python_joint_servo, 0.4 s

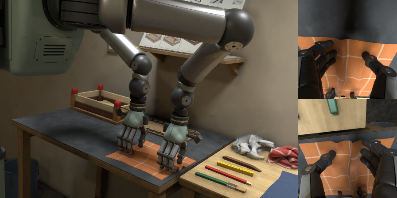R joints 88 43 -123 106 -58 -10 -36, 451 -244 18, -1 0 -100, -99 -11 1, 56, tips 0 -36 145, 23 40 146, 0 38 147, -23 38 147. L joints 86 -3 -120 87 -60 -2 7, 433 -57 18, -2 0 -100, 99 11 -2, 57, tips 0 43 145, 23 -39 147, 0 -32 147, -23 -35 147. Torso joints 793. Base. Camera -344 -850 480, 71 67 -24, 70 -71 9
right.servo_j([1.543, 0.747, -2.145, 1.849, -1.005, -0.169, -0.623])
right.gripper.move(0.056)
right.move_thumb(0.000, -0.036, 0.145)
right.move_index(0.023, 0.040, 0.146)
right.move_middle(0.000, 0.038, 0.147)
right.move_ring(-0.023, 0.038, 0.147)
left.servo_j([1.508, -0.056, -2.093, 1.523, -1.046, -0.027, 0.128])
left.gripper.move(0.057)
left.move_thumb(0.000, 0.043, 0.145)
left.move_index(0.023, -0.039, 0.147)
left.move_middle(0.000, -0.032, 0.147)
left.move_ring(-0.023, -0.035, 0.147)
torso.move(0.793)
base.move(0.000, 0.000, 0.000)

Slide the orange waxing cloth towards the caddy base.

right.servo_j([1.540, 0.744, -2.146, 1.842, -1.003, -0.165, -0.625])
right.gripper.move(0.088)
right.move_thumb(0.000, -0.053, 0.144)
right.move_index(0.023, 0.049, 0.147)
right.move_middle(0.000, 0.052, 0.146)
right.move_ring(-0.023, 0.051, 0.146)
left.servo_j([1.503, -0.057, -2.096, 1.520, -1.043, -0.026, 0.125])
left.gripper.move(0.082)
left.move_thumb(0.000, 0.050, 0.145)
left.move_index(0.023, -0.050, 0.146)
left.move_middle(0.000, -0.048, 0.147)
left.move_ring(-0.023, -0.047, 0.147)
